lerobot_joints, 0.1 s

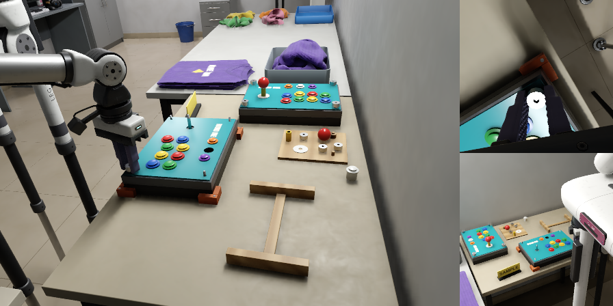R joints 77 103 -98 141 -88 76 164, 543 -42 69, 0 -1 -100, -98 19 0, 21. Torso joints 609. Base. Camera 1004 -554 480, -33 78 -52, 93 35 -7
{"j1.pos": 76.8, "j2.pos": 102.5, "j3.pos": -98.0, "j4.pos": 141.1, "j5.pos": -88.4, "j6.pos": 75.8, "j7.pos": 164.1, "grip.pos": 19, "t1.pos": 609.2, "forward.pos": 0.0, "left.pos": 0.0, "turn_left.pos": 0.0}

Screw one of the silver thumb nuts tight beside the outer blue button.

{"j1.pos": 76.7, "j2.pos": 102.5, "j3.pos": -98.2, "j4.pos": 141.1, "j5.pos": -88.5, "j6.pos": 75.7, "j7.pos": 167.2, "grip.pos": 0, "t1.pos": 609.1, "forward.pos": -0.1, "left.pos": 0.0, "turn_left.pos": 0.0}
